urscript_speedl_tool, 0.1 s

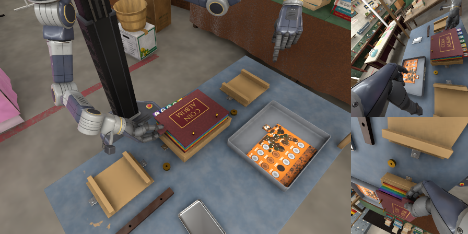R -67 642 456, 95 -3 30, 3 100 0, 0, tips 15 41 124, 25 55 124, 6 55 125, -10 43 56, -22 42 51. L 341 465 667, 0 100 0, 23 0 97, 69, tips 15 11 123, 15 -104 124, 6 -43 75, -10 -40 66, -22 -39 60. Base. Camera 727, -2 79 62, 100 2 0

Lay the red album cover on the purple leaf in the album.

speedl(in_tool([0.008, -0.009, -0.003, -0.11, 0.00, -0.05]), a=5) # right
rq_move(255) # right
set_thumb([0.002, -0.192, 0.071]) # right
set_index([0.016, 0.077, 0.030]) # right
set_middle([0.012, 0.109, 0.040]) # right
set_ring([0.000, 0.000, 0.000]) # right
set_little([0.000, 0.000, 0.000]) # right
speedl(in_tool([0.051, -0.060, 0.099, 0.00, 0.00, 0.00]), a=5) # left
rq_move(132) # left
set_thumb([-0.001, -0.013, -0.037]) # left
set_index([-0.004, 0.028, -0.046]) # left
set_middle([0.000, 0.000, 0.000]) # left
set_ring([0.000, 0.000, 0.000]) # left
set_little([0.000, 0.000, 0.000]) # left
set_base([0.000, 0.000, 0.00])
